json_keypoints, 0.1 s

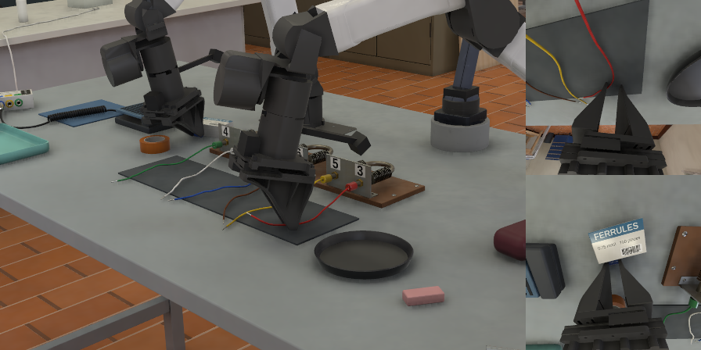R 243 -414 834, -21 4 -98, -13 99 7, 17. L 470 17 836, 22 -12 -97, 47 88 0, 21. Camera 1302 758 1293, -68 -65 -33, -68 73 -4
{"right": {"points": [268.2, -419.1, 951.7, 245.5, -432.6, 833.2, 240.6, -395.9, 835.8]}, "left": {"points": [443.3, 31.4, 952.3, 479.7, 35.0, 836.2, 460.8, -0.9, 836.2]}}

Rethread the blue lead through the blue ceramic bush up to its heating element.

{"right": {"points": [268.1, -419.0, 951.8, 244.8, -429.9, 833.5, 240.7, -398.3, 835.7]}, "left": {"points": [444.5, 30.8, 952.0, 476.9, 25.0, 836.2, 467.6, 7.3, 836.2]}}
